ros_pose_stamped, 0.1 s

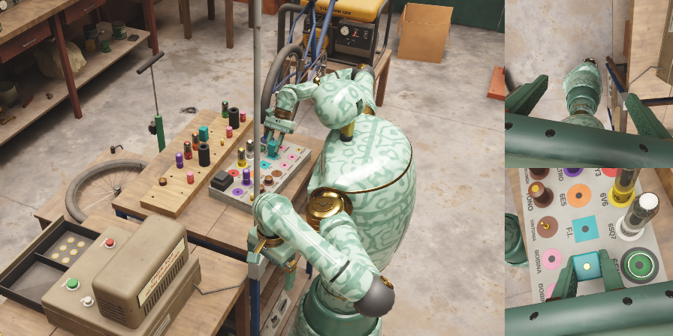R 377 -335 93, 13 54 -83, 97 -24 -1, 29. L 153 451 334, 0 -1 -100, 90 -43 0, 110. Base. Camera -83 1302 1390, 24 -73 -64, -95 -31 0
right_pose: {position: {x: 0.3773, y: -0.3349, z: 0.0928}, orientation: {x: -0.754, y: -0.590, z: -0.226, w: 0.180}}
right_gripper: {position: 0.0291}
left_pose: {position: {x: 0.1526, y: 0.4514, z: 0.3340}, orientation: {x: 0.847, y: 0.532, z: -0.001, w: 0.003}}
left_gripper: {position: 0.1100}
base: {forward: 0.0000, left: 0.0000, turn_left: 0.000}

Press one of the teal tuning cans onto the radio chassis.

right_pose: {position: {x: 0.3774, y: -0.3348, z: 0.0897}, orientation: {x: -0.754, y: -0.590, z: -0.226, w: 0.179}}
right_gripper: {position: 0.0193}
left_pose: {position: {x: 0.1524, y: 0.4517, z: 0.3339}, orientation: {x: 0.847, y: 0.532, z: -0.001, w: 0.003}}
